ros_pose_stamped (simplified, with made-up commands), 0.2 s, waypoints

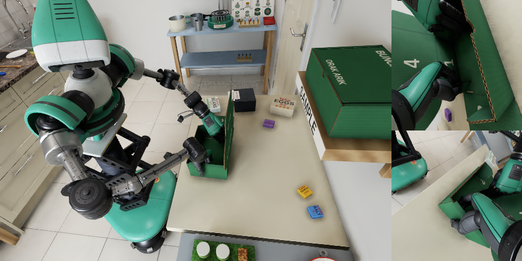R 514 -117 33, 17 -18 -97, -20 96 -21, 21, tips 17 33 122, 23 72 125, 5 68 126, -11 44 56, -22 41 51. L 569 77 49, 44 33 -84, -47 88 10, 0, tips 15 -39 123, 23 -52 124, 6 -50 125, -10 -43 56, -22 -42 51. Base. Camera 681 -637 784, -22 69 -69, 97 20 -11
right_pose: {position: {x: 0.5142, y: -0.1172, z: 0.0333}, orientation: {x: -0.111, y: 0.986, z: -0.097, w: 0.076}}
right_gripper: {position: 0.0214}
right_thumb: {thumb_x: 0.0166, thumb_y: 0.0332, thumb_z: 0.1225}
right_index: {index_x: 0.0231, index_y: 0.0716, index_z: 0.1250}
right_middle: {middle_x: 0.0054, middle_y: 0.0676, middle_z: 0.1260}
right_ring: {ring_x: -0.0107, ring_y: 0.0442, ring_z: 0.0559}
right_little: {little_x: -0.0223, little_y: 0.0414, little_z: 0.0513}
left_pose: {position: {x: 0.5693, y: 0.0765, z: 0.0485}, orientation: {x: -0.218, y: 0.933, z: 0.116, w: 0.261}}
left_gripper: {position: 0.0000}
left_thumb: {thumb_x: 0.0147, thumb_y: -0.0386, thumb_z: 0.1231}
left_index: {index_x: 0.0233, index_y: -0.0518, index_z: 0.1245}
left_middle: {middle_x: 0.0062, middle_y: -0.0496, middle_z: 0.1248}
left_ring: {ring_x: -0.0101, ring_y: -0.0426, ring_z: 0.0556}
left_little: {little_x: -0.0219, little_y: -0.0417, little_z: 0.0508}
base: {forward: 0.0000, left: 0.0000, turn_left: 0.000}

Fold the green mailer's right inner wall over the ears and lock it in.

right_pose: {position: {x: 0.5144, y: -0.1191, z: 0.0347}, orientation: {x: -0.111, y: 0.988, z: -0.082, w: 0.073}}
right_gripper: {position: 0.0065}
right_thumb: {thumb_x: 0.0203, thumb_y: 0.0600, thumb_z: 0.1111}
right_index: {index_x: 0.0218, index_y: 0.0534, index_z: 0.1199}
right_middle: {middle_x: 0.0050, middle_y: 0.0496, middle_z: 0.1164}
right_ring: {ring_x: -0.0103, ring_y: 0.0433, ring_z: 0.0562}
right_little: {little_x: -0.0216, little_y: 0.0415, little_z: 0.0518}
left_pose: {position: {x: 0.5700, y: 0.0791, z: 0.0414}, orientation: {x: -0.219, y: 0.933, z: 0.120, w: 0.257}}
left_thumb: {thumb_x: 0.0226, thumb_y: -0.0685, thumb_z: 0.1081}
left_index: {index_x: 0.0211, index_y: -0.0416, index_z: 0.1195}
left_middle: {middle_x: 0.0043, middle_y: -0.0326, middle_z: 0.1147}
left_ring: {ring_x: -0.0102, ring_y: -0.0428, ring_z: 0.0554}
left_little: {little_x: -0.0213, little_y: -0.0413, little_z: 0.0512}
base: {forward: 0.0000, left: -0.0001, turn_left: 0.000}
